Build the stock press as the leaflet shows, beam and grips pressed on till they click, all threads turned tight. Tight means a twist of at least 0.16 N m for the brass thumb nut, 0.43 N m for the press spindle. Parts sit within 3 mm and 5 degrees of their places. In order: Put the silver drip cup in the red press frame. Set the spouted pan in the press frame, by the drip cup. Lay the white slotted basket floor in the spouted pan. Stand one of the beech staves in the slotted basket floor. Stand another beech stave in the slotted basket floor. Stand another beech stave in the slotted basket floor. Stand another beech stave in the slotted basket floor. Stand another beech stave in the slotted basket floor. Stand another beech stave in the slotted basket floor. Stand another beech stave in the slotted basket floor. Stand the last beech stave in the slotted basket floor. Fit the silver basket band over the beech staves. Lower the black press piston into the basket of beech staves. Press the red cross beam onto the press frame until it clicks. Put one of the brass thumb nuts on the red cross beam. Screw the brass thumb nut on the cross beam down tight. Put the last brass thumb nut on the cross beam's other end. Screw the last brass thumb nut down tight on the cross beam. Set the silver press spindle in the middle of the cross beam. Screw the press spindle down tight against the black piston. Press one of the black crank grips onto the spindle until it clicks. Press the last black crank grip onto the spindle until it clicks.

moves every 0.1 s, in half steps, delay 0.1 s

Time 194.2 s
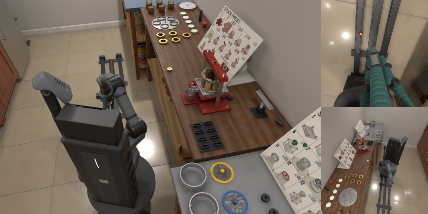C546 R403820549499600500544500590021e435717507

hold
R500500500
hold
hold
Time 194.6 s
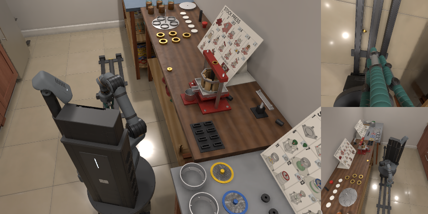C546 R403820549500600500544500590021e434718507

hold
hold
hold
hold
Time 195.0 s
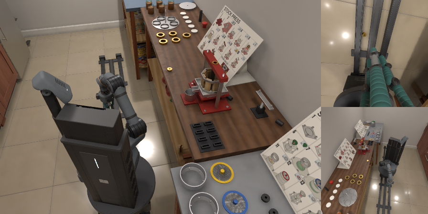C546 R403820549500600500544500590021e434718507

R498512499500498500513
R497528495
R495556491500496500500
R492578488500496500500
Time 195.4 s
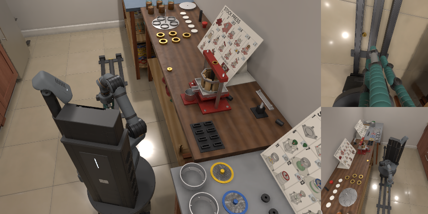C546 R403825548500600500543500590033e434719508

R490594484500494500500
R490600484500494500500
R488604483502494501500
R488604483502494501500
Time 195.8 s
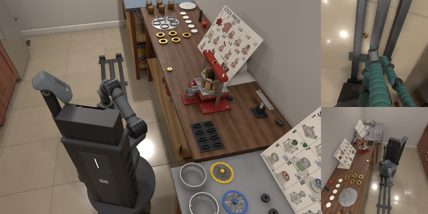C546 R401845545500600499539500592034e428728513

R488602483502494501500
R489604485500494500500
R489604485500494500500
R487602484502494501500
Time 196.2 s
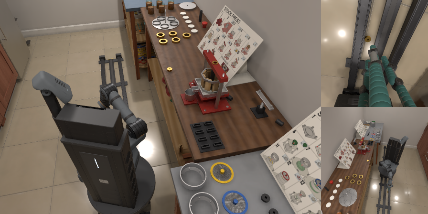C546 R398868541501600499535500594034e420742518

R489602485502494501500e478586508
R490602487502494501500
R494594492
R495578496502498501500
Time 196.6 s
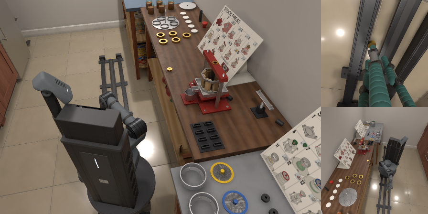C546 R396891538501600500531500595034e414761520

R500556500
R500536500
R500504500
R501506498498500499500
